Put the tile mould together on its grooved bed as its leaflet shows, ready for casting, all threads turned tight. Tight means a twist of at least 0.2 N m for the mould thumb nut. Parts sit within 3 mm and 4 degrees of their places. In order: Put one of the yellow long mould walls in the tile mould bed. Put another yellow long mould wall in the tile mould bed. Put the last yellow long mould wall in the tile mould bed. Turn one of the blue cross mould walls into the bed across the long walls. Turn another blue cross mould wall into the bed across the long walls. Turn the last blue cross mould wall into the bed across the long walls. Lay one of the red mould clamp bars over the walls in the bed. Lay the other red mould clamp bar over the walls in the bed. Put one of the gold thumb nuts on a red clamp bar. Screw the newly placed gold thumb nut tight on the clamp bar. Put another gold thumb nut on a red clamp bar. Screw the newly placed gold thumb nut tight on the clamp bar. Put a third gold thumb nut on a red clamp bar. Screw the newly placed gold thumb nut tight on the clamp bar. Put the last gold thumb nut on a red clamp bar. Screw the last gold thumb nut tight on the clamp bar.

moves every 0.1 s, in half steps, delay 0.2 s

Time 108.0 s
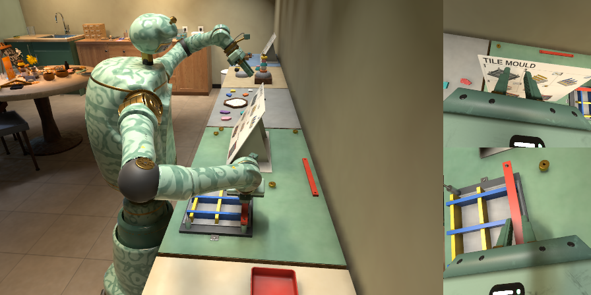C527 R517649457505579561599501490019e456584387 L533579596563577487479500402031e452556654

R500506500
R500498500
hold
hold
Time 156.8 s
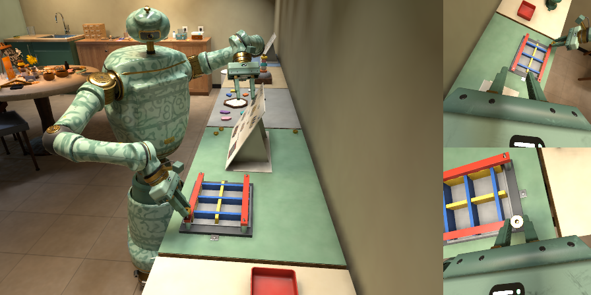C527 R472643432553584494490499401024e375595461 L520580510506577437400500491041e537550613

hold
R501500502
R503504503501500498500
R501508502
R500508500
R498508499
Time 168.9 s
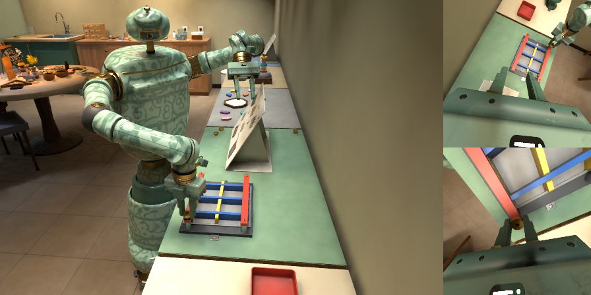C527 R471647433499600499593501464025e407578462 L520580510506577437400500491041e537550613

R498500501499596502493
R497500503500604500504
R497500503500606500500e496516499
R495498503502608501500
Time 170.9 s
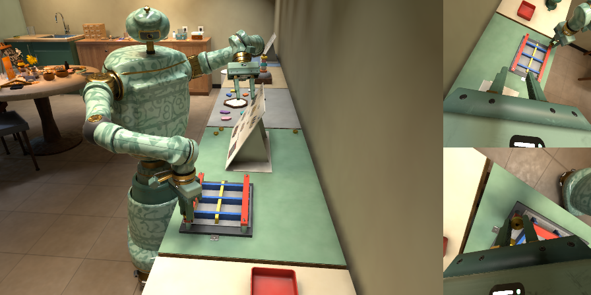C527 R471647432498600499448500585025e406587463 L520580509506577437400500491041e537550613

R502498507501602498500
R503498505501586498500
R503498505501564498500
R503498503501536498500
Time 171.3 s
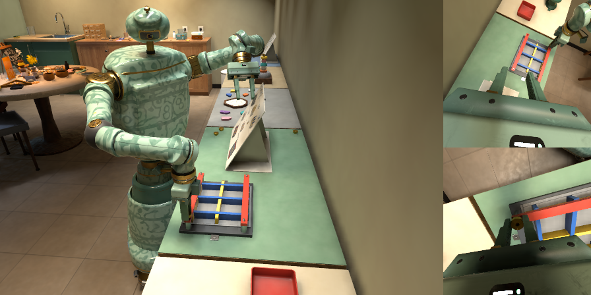C527 R471647433498600499521501598025e406591464 L520580510506577437400500491041e537550613

hold
hold
R499498502500500500500
hold
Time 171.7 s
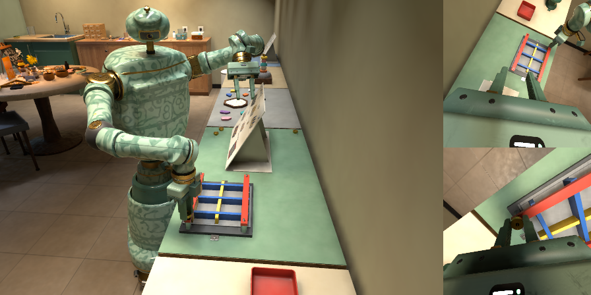C527 R471647433498600499542502591025e406592464 L520580510506577437400500491041e537550613

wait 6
R499498502500498500510
R501498502501484498500
R501500502501464498500
R500500500500434500500
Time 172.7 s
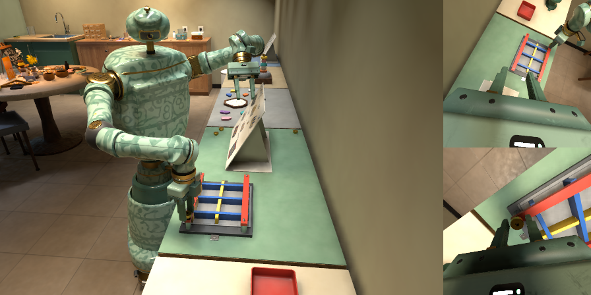C527 R471647433498600499540501592035e406592464 L520580510506577437400500491041e537550613

R500498500500408500500
R500498500500398500500
R498498501500396500500
R498498499500394500500
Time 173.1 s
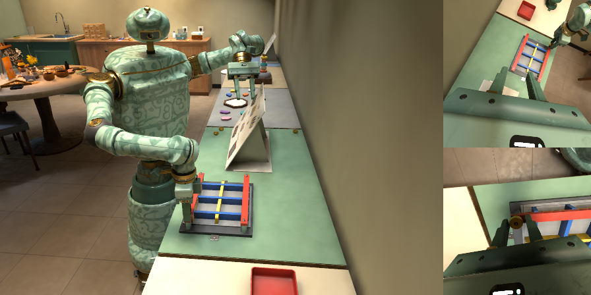C527 R471647433499600500485500599035e406591463 L520580510506577437400500491041e537550613

R499498502500394500500
R501498502500394500500
R500500500500394500500
R500498500500394500500
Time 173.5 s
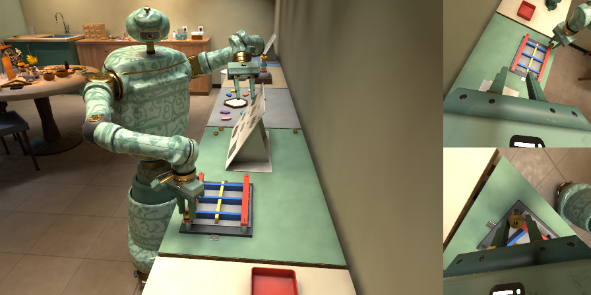C527 R471647433499600500418499558035e406587463 L520580510506577437400500491041e537550613

R499498502500396500500
R499498502500396500500
R500498500500394500500
R498498499500394500500
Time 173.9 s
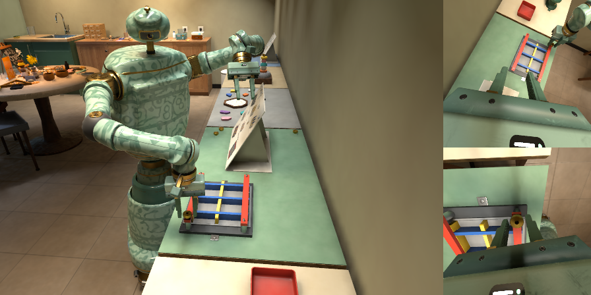C527 R471647433499600500402498481035e406585462 L520580510506577437400500491041e537550613

R499498502500394500500
R499500502502394501500
R499500502502394501500
R500498500501394498500
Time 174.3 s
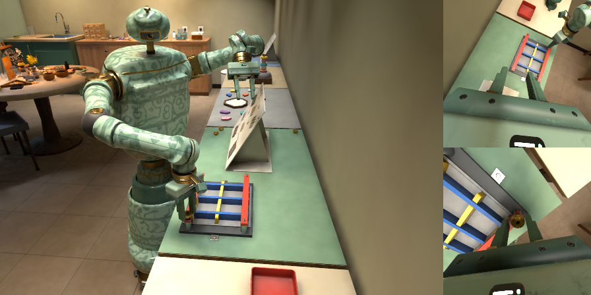C527 R471647433498600499446499416035e406582462 L520580510506577437400500491041e537550613

R498498499501394498500
R498498501500394500500
R499498502500394500500
R500498500500394500500
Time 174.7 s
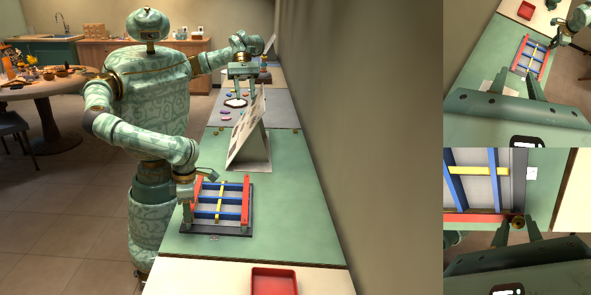C527 R471647433499600500524500403035e406580462 L520580510506577437400500491041e537550613

R500498500500398500500
R500498500502414501500
R499500502502440501484
R499500502500490500500
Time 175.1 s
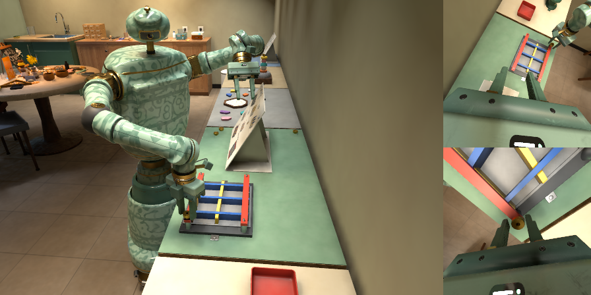C527 R471647433499600499586501448035e407578462 L520580510506577437400500491041e537550613

R498498501500538500500
R498498501500574500500
R498498501500596500500
R496498501500606500493
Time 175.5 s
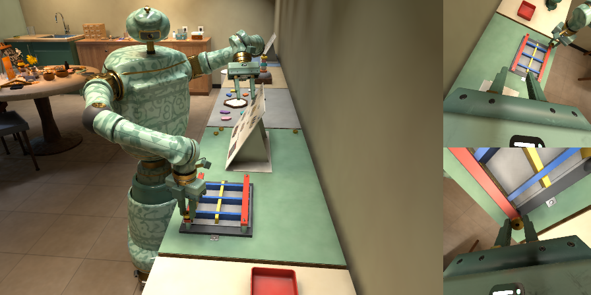C527 R472647433499600500584501446025e407578462 L520580510506577437400500491041e537550613

R495498503500608500504e494516498
R495498503499608502500
R495498505499608502500
R495498505500608500500
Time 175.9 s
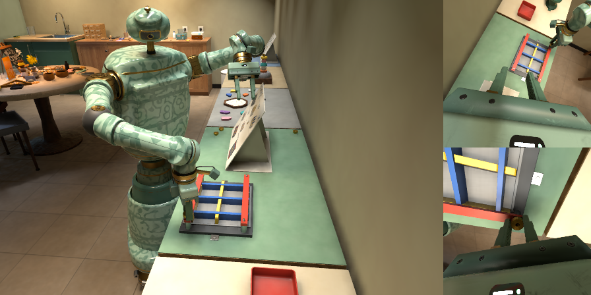C527 R472647433499600500521500402025e407580462 L520580509506577437400500491041e537550613

R494498507500606500500
R494498507499608502500
R494498509501608502500
R495498509502606501500
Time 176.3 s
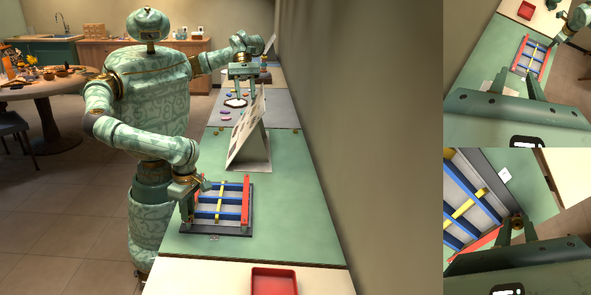C527 R472647432499600499445499417025e406582462 L520580509506577437400500491041e537550613

R495498509502606501500
R495498509502608501500
R497498510502608501500
R497498510502606501500
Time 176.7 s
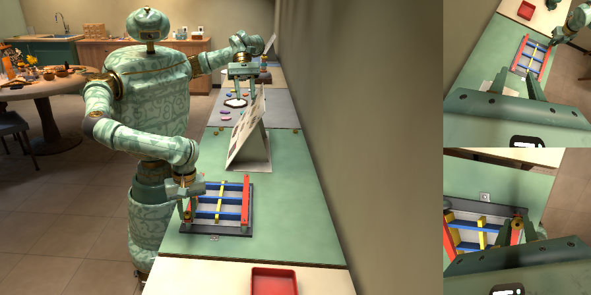C527 R471647432499600498402499482025e406584462 L520580509506577437400500491041e537550613

R499498510502604499500
R499498510502606499500
R500498508502606499500
R502498509502606501500
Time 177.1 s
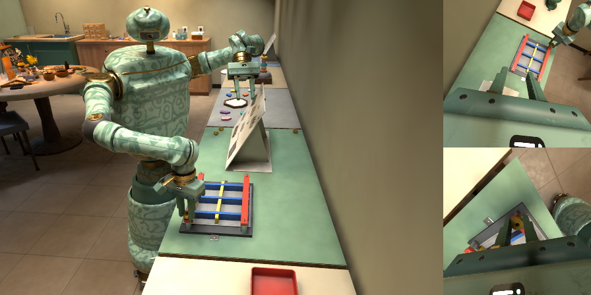C527 R471647432499600499418500558025e406586463 L520580509506577437400500491041e537550613

R502496509502606501500
R502496507501606498500
R502496507501604498500e501520504
R503496505501586498500
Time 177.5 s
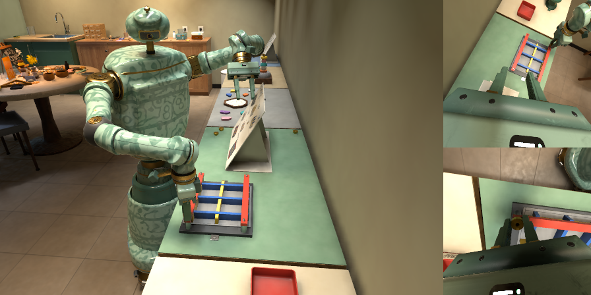C527 R471648432498600499485501599025e406589463 L520580509506577437400500491041e537550613

R503496505501562498510
R503498503501520498500
R501498502501478498500
R499500502500436500500
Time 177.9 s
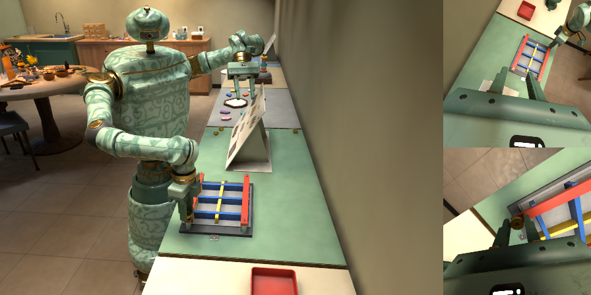C527 R471647433498600500538501592035e406592464 L520580510506577437400500491041e537550613

R498500499500408500500
R500498500500396500500
R499498502500394500500
R499498502500394500500
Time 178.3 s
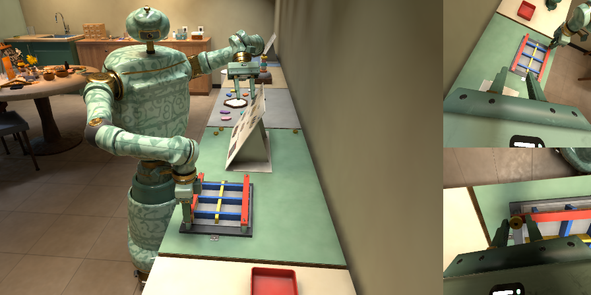C527 R471648433498600500486500599035e406590464 L520580510506577437400500491041e537550613

R498498499500394500500
R500498500502394501500
R499498502502394501500
R499498502501394498500
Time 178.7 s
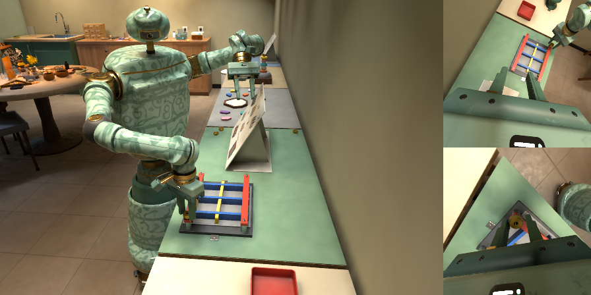C527 R471648433498600499418499558035e406587463 L520580510506577437400500491041e537550613

R500498500501394498500
R500498500500396500500
R500498500500394500500
R499498502500394500500
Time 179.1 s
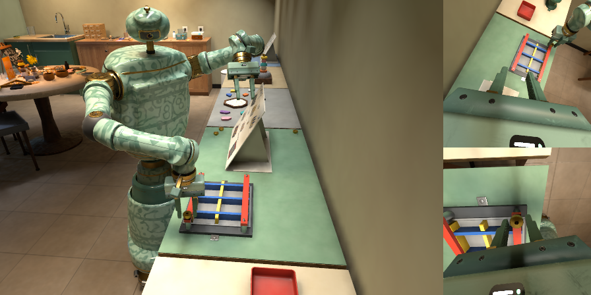C527 R471647433499600500402499481035e406585463 L520580510506577437400500491041e537550613

R499498502501394498500
R498500501500394500500
R500500500500394500500
R502498501500396500500
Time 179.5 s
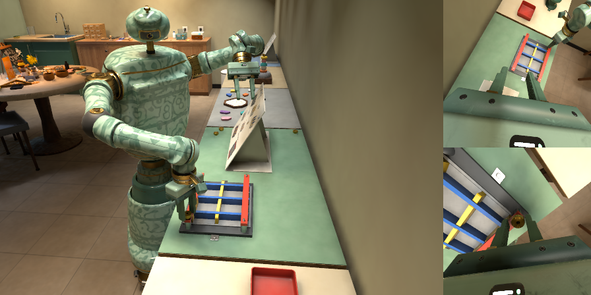C527 R471648433499600500447499415035e406582462 L520580510506577437400500491041e537550613

R499498502500394500500
R498498501502394501500
R498498499502394501500
R500498500501394498500
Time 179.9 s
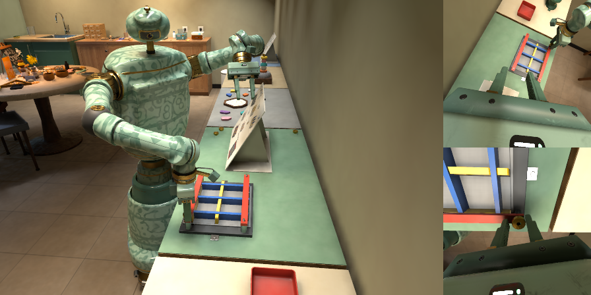C527 R471648433498600499525500403035e407580462 L520580510506577437400500491041e537550613

R499498502501398498500
R498498501500416500500
R500498500500436500500
R500498500500464500500
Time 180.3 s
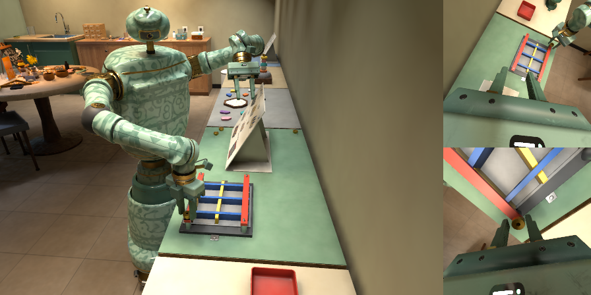C527 R471647433499600500585501448035e407578462 L520580510506577437400500491041e537550613

hold
hold
R499500502500526500484
R499500502500552500500
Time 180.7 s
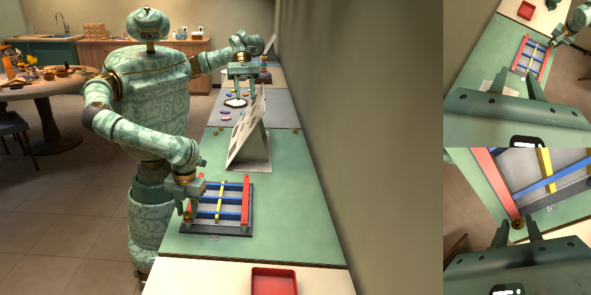C527 R471647433499600500595501469035e407577462 L520580510506577437400500491041e537550613

R500500500500576500500
R498498501500596500500
R496498501500606500500e496514499
R495498503500606500493
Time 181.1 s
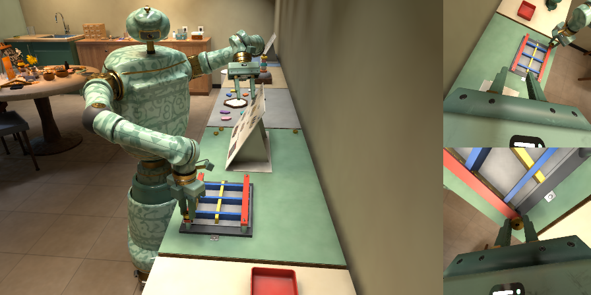C527 R472648433499600499572500431025e407578462 L520580510506577437400500491041e537550613

R495498503500606500504
R495498505500606500500
R495498505501604502500
R494498507501606502500
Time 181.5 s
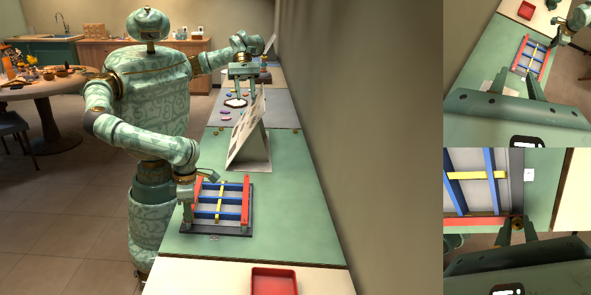C527 R472648432499600499500499400025e407581462 L520580510506577437400500491041e537550613

R494498507502606501500
R494498509502606501500
R495498509502604501500
R495498509502606501500
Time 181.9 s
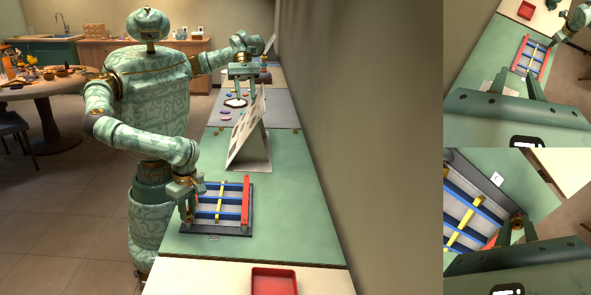C527 R472648432499600499429499430025e406582462 L520580509506577437400500491041e537550613

R495498509502606501500
R497498510502604501500
R497498510502606501500
R499498510502606501500
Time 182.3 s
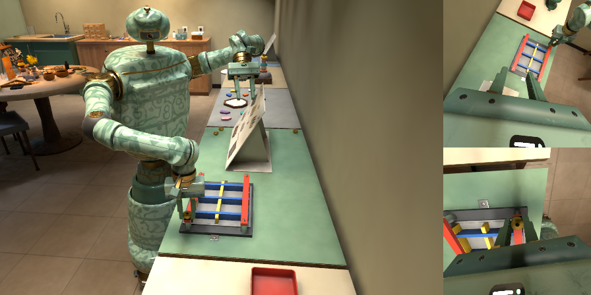C527 R471648432499600499400499502025e406584462 L520580509506577437400500491041e537550613

R499498510502604501500
R500498508502604499500e499520502
R502498509502604499500
R502498509501606498500
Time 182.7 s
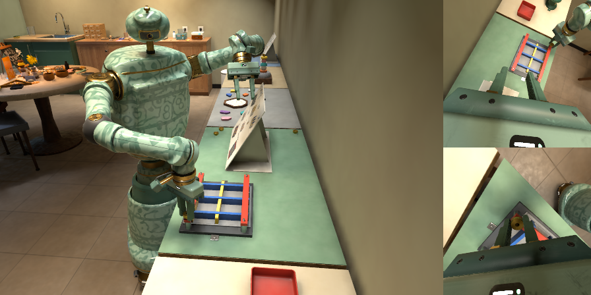C527 R471648432498600499432500573025e406587463 L520580509506577437400500491041e537550613

R502498507500606500500
R502496507500602500500
R503496505501584498500
R503496505501560498510
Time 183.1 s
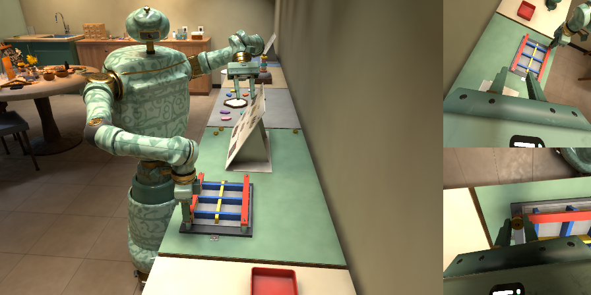C527 R471648433498600499505501600025e406590463 L520580510506577437400500491041e537550613

R503498503501520498500
R501498502501476498500
R500500500500436500500
R498498499500408500500
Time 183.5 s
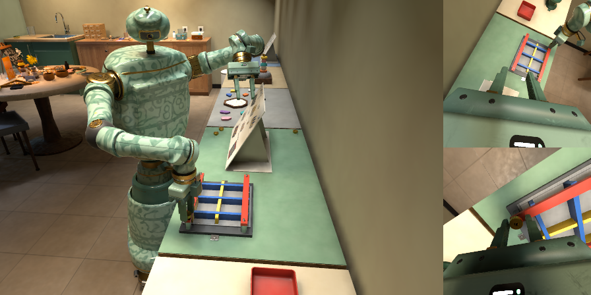C527 R471648433498600500534501594035e406592464 L520580510506577437400500491041e537550613

R498498501500396500500
R499498502500394500500
R499500502500394500500
R500498500500394500500
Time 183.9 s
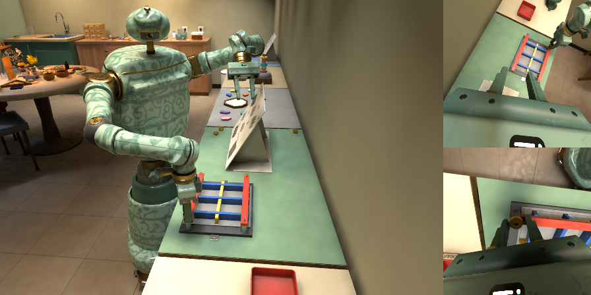C527 R471648433498600499466500594035e406589463 L520580510506577437400500491041e537550613

R500498500500394500500
R500498500500394500500
R500498500500394500500
R499500502502394501500
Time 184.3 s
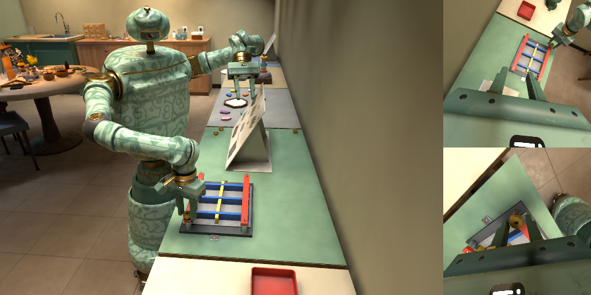C527 R471648433498600499409499540035e406586463 L520580510506577437400500491041e537550613

R499498502502394501500
R499498502501394498500
R500498500501394498500
R498498499500394500500
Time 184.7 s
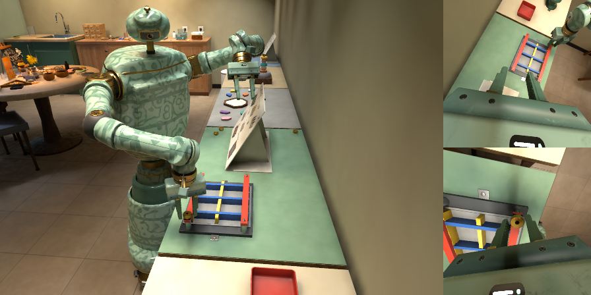C527 R471648433498600500408498461035e407584462 L520580510506577437400500491041e537550613

R499498502500394500500
R499498502500394500500
R499498502500394500500
R500500500502394501500
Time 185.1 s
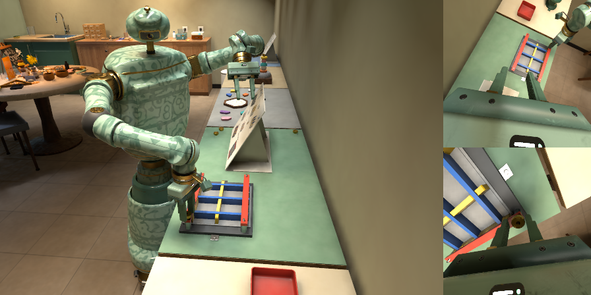C527 R471648433498600499465499406035e406581462 L520580510506577437400500491041e537550613

R500498500502394501500
R499498502501396498500
R498500501501394498500
R498498499500398500500
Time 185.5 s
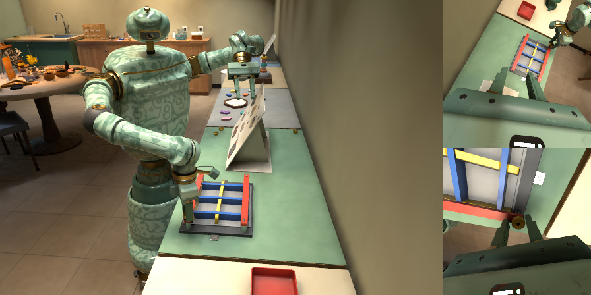C527 R471648433498600500543500410035e407579462 L520580510506577437400500491041e537550613

R500498500500414500500
R500498500500440500484
R498500501500490500500
R498500501500538500500
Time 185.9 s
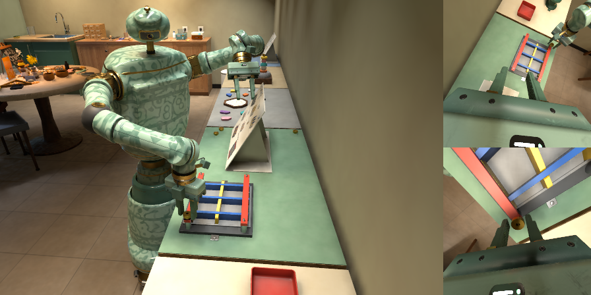C527 R471648433499600499591501459035e407578462 L520580510506577437400500491041e537550613

R498500501502574501500
R497500503500598500500e498514499
R497498503500606500493
R497498503502608501504
